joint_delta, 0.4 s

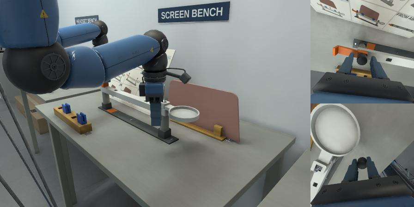R joints -2 -7 105 0 -98 -122, 392 -207 116, 1 0 -100, -83 -56 0, 28. L joints 2 20 78 0 -98 170, 558 235 154, 0 0 -100, -14 -99 0, 50. Torso joints 832. Base. Camera -95 -592 387, 74 59 -33, 62 -79 -2

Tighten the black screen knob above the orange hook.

R456596482503420225490 B500500500
